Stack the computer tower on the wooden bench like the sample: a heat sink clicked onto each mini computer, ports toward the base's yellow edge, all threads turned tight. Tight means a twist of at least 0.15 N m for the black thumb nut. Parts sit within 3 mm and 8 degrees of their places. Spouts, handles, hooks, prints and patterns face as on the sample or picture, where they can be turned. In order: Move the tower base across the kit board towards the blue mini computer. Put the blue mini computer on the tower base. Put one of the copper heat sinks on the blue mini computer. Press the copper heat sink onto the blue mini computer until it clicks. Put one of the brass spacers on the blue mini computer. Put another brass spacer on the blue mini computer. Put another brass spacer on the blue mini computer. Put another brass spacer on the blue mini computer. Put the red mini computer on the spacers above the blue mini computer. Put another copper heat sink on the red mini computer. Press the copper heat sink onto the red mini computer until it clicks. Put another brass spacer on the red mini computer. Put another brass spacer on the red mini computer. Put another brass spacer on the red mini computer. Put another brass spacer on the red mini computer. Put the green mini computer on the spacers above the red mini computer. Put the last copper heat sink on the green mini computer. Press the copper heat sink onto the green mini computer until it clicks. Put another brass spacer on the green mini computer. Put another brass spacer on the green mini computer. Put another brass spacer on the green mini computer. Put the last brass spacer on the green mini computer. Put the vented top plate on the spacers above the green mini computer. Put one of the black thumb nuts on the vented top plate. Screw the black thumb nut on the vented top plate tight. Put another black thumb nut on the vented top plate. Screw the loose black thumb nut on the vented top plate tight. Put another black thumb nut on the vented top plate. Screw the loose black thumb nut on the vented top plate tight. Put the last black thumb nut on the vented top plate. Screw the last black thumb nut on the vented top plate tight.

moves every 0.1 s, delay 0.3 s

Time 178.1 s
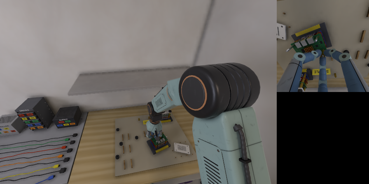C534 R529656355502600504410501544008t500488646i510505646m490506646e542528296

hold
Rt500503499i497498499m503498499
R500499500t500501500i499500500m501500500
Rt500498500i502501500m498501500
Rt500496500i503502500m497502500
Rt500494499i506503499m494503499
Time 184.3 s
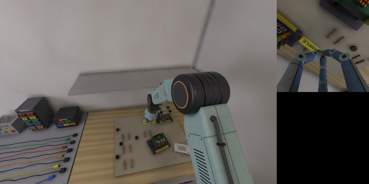C534 R529654380496598518408503461008t500489646i511506646m490507646e544533303

R530485463496500498500
R528489466496500499500
R522496473496500499500
R514505483
R507508492
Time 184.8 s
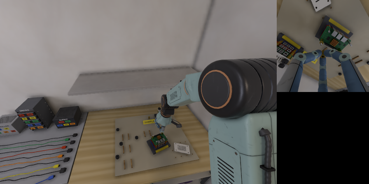C534 R545645359497599512408502461008t500489646i510506646m489506646e551522288

hold
R500501500499500500500
hold
hold
R500501500
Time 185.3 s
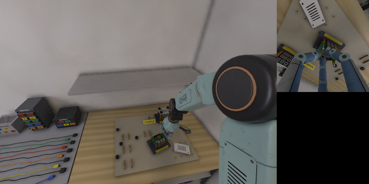C534 R551647352497600509408501461008t500489646i510506646m489506646e553521286

R500503500501499500500
R501504500
R501505500501500500500t500505497i494498497
R500505500
R500505500
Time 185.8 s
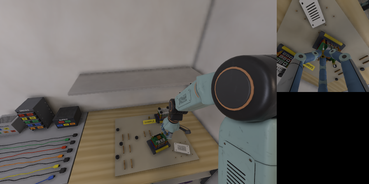C534 R551648352497600509408501460008t500489646i510506646m489506646e553521287

R500505500
R500505500
R500503500
hold
hold
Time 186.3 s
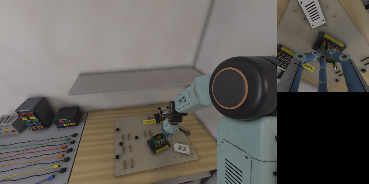C534 R551650352497599510408501460008t500489646i510507646m489506646e553522289

R500508500i495496497m507496496
R500515500
R500516500
R500514500
R500508500
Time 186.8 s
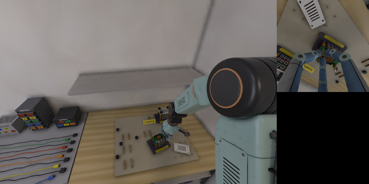C534 R551654352497599510408501460008t500489646i510506646m489506646e553524291

hold
hold
Rt500504498i495498497m506497497
Rt500502499i498499499m502499499
R500499500t500499500i501500500m499500500
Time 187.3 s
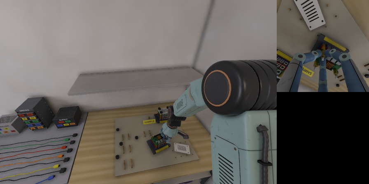C534 R551658352497599510408501460008t500488646i510506646m489506646e553526294

Rt500497500i502501500m497501500
Rt500495500i504502500m496502500
Rt500494500i505503500m495503500
R500498500t500495500i505503500
R500488500
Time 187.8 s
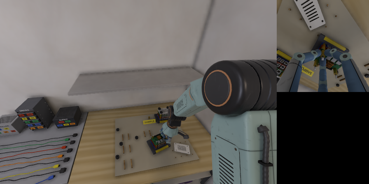C534 R551657352497599510408502460013t500485646i512507646m487507646e553525294

R500477500
R499467501501500500500
R498463504501502500500
R495475514501505500500
R491490526502509501500
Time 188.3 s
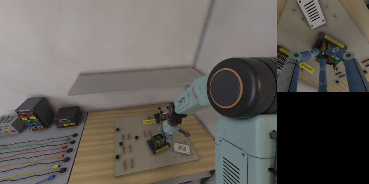C534 R551650352497599510408502460023t500480646i517510646m483510646e553523290

R486506537503512502500
R484516544504515503500
R483521546505516504500
R483520545505515504500
R483520545505516504500
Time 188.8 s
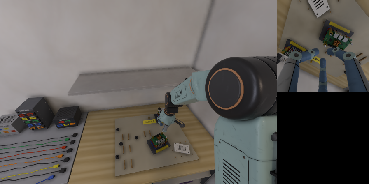C534 R545645368497599516402501478023t500480646i517510646m483510646e550525293

R482521546505516504500
R482521547505516505500
R483521547505516505500
R484522543505514505500
R485523539504513505500
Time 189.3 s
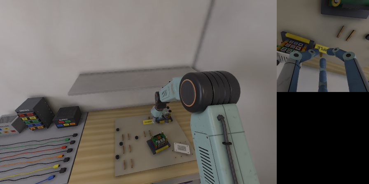C534 R536656394496597524400494508023t500480646i517510646m483510646e546541311

R490523527501509503500
R495520515498505501500
R498512506
hold
hold
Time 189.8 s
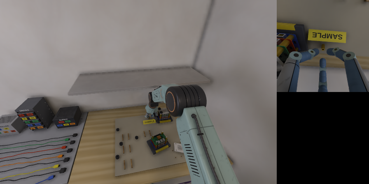C534 R530668411496596527405488528023t500480646i517510646m483510646e542558323

R500506503498500501500
R500513506495499502500
R500514504491499501500
R500509502489500499500
R500505501488500498500
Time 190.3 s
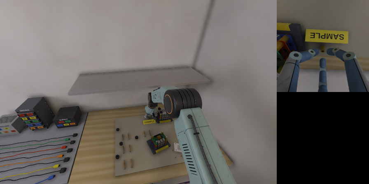C534 R529671413495597523405488528023t500480646i517510646m483510646e542563326

R500502501488500498500
R500501501488500498500
R500501501488500498500
R500501501490500499500
R500501501493500499500
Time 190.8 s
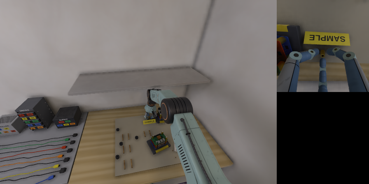C534 R529674413497600501405497530023t500480646i517510646m483510646e542579332

R500500500496500499500
hold
hold
hold
Rt500509500i492495500m504498500
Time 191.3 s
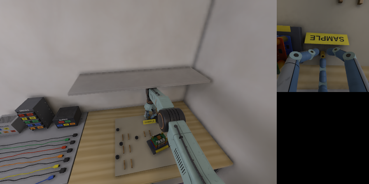C534 R529674412499599490405502530023t500480646i517510646m483510646e541595335

hold
Rt500504500i496498500m504498500
Rt500503500i497498500m504498500
Rm504498500
Rt500500499i499500499m501499499
Rt500503498i495497497m505497497
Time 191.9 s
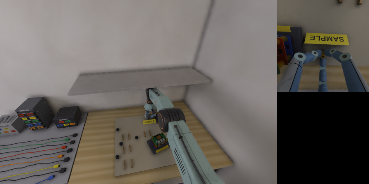C534 R529674413499599490405502530011t500487646i511506646m486508647e541594335

Rt500504497i493497496m506496496
Ri494497497
hold
Rt500503499
hold
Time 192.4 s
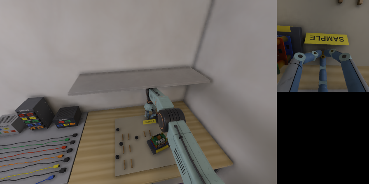C534 R529674413499599490405502530008t500489645i510505646m488507646e541594335

R500500500501500498500
R499499500502499495500
R499499500503499490500
R498500499504499486500
R498499499505499485500
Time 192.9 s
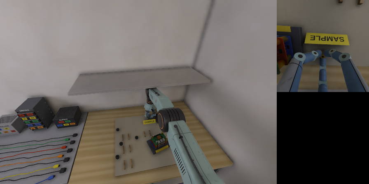C534 R529674413501600491405504530008t500489646i510505646m488507646e540593334

R498499499507500486500
R499499499509500489500
R499498499510499494500
R500498499510498499500
R501497498511498503500
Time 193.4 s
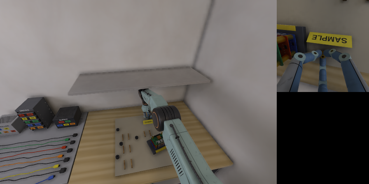C534 R529674412525597501408524530008t500489646i510505646m488507646e532585331

R501494497512498507500
R501493496513497510500
R502491495513497510500
R503489492512498510500
R503483483507499510500
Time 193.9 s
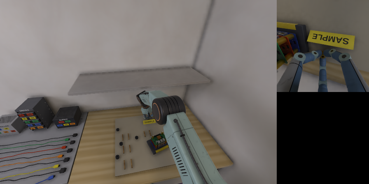C534 R529672412521595522406514531008t500489646i510505646m488507646e534565325

R504475470502500509500
R505473460497502507500
R504477454492504505500
R503481452489505503500
R503482451488506503500
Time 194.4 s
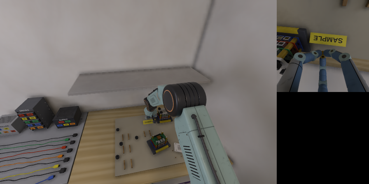C534 R531662402504593536405493530008t500489646i510505646m488507646e541544313

R503482451487506502500
R503481451487506502500
R502481451487506502500
R502482451487505502500
R503485453488505502500
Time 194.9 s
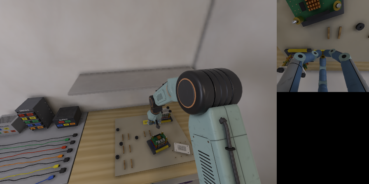C534 R532652375501598518409494541008t500489646i510505646m488507646e544530299

R503489456489505501500
R502497465490504501500
R500507478493503501500
R500511490t500504498i495499498
R500506497498500500500
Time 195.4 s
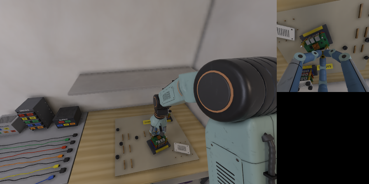C534 R533644349498600498414499551008t500489646i510505646m488507646e546522287

hold
R500500500
hold
R500501500501500499500
R500501500503500499500
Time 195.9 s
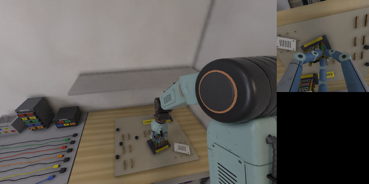C534 R533647345497600493415501552008t500489645i510505646m488507646e546523288

R500501499504500499500
R500502498504500498500
R500502499504500498500
hold
hold
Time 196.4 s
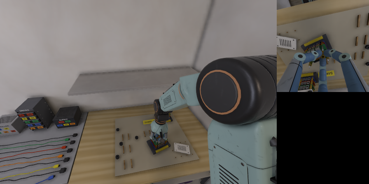C534 R533647345500600498415501552008t500489645i510505646m488507646e546522287

hold
R500502500
R500504500
R500505500
R500505500
R500505500
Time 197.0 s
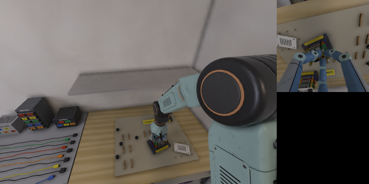C534 R534648345501600501415500552008t500489645i510505646m488507646e545522287

R500505500
hold
hold
hold
R500507500
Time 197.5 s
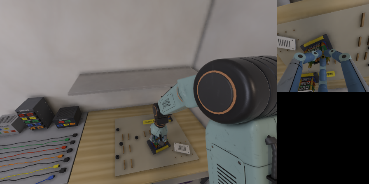C534 R534651345501600500415500552008t500489645i510505646m488507646e545523288

R500515500
R500517500
R500514500
R500508500
R500503500
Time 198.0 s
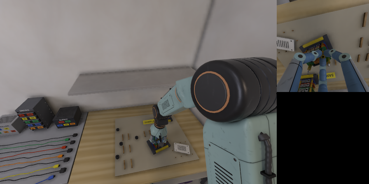C534 R534655345501600500415500552008t500489645i510505646m488507646e544525292

hold
hold
R500500500t500502500i498499499m503498499
Rt500499500i499500500m501500500
R500500500t500498500i502501500m498501500
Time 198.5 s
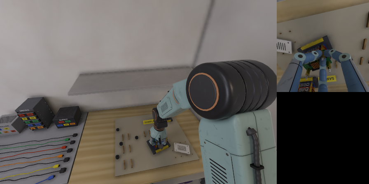C534 R534658345501600501415500552007t500489645i510505646m488507646e544526293

Rt500496500i504502500m496502500
Rt500494500i506504500m495503500
hold
R500498500t500493501i506504501m496502500
R500489500t500483501i515509501m487508500
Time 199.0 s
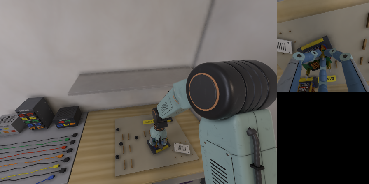C534 R534658345501600500415500552016t500485646i513507646m485509646e544526293

R500478500t500473500i524514500m478513500
R501469500t500476500i522513500m479513500
R503465500t500485500m486508500
R510474500500498500500
R520488500499496500500
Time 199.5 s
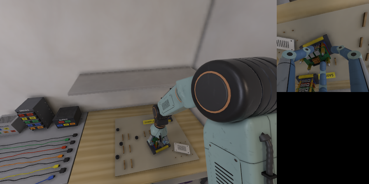C534 R534649345501600501415500552067t500457647i536521647m465521647e545522287

R530505501499494500500
R538517501500493500500
R542523500500492500500
R544525500500491500500
R544525500500491499500
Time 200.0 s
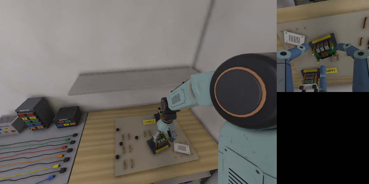C534 R544644345500600500411500546080t500452647i542524647m459524647e549519283

R544525500501492499500
R542525500501492499500
R539523500500492499500
R531517501500494500500
R521512500500496500500
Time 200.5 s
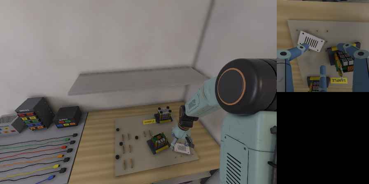C534 R570659344499600500404499530080t500452647i542524647m459524647e561526294

R511506500
R503502500
hold
hold
R500511500500500499500
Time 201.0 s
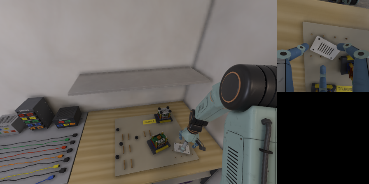C534 R580665344499600500403499523080t500452647i542524647m459524647e566530298

R499521499
R499523500
R500519500
R500512500
hold
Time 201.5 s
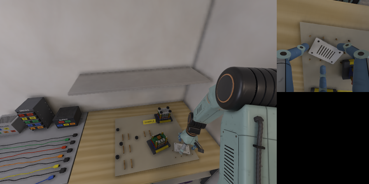C534 R580672344500600500403500523080t500452647i542524647m459524647e567534303

hold
hold
Rt500512500i490494500m510494500
hold
Rt500511500i490494500m510494500
Rt500502499i497498499m504498499
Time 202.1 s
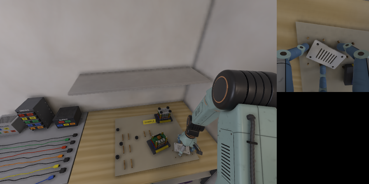C534 R580675344500600500403500523079t500452647i541524647m459524647e567535305

Rt500505498i493496498m508496498
Rt500507498i490494497m510494497
hold
Ri491495498
hold
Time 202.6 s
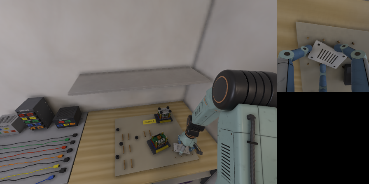C534 R580675344500600500403500523063t500461646i535520646m466520647e567535305

hold
R500489500
R500475500
R500462500
R499456500
R492457502500496500500
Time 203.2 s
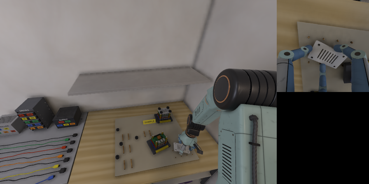C534 R580670344500600500403500523062t500461646i535520646m466519647e567532301

R484465504500492500500
R474476508500488500500
R466485510500484501500
R464491511500482501500i491496498m509496498
R463493511501482501500
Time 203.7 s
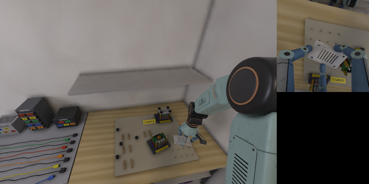C534 R573650346500600501401500512062t500461646i535520646m466519647e561522289

R463493511501483501500
R463493510501483501500
R467497509500484501500
R471501509500486501500
R480508506501490500500
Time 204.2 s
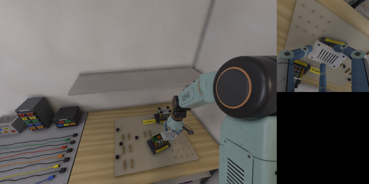C534 R553645352499600502402499478062t500462646i534520646m466519647e553522288

R488513503501494500500
R495510501
hold
hold
R501500499
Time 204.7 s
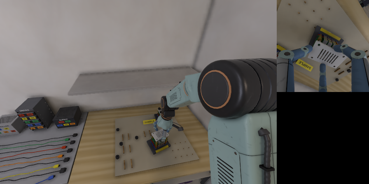C534 R543649355499600502407500463062t500462646i534520646m466519647e549525292

hold
R501503500500500501500
R501505500m510497497
R501505500500500501500
R500505500500499501500
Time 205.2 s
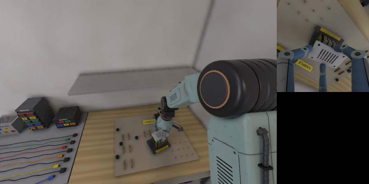C534 R543649355498600502407499463062t500462646i534520646m466519647e550525293

R500506500
R500506500
R500505500
R500505500
R500505500
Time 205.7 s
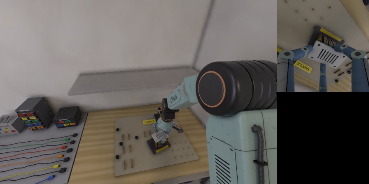C534 R544653355497600502408498462062t500462646i535520646m466520646e550526295

R500505500
hold
R500502499i490496498m509496498
hold
hold
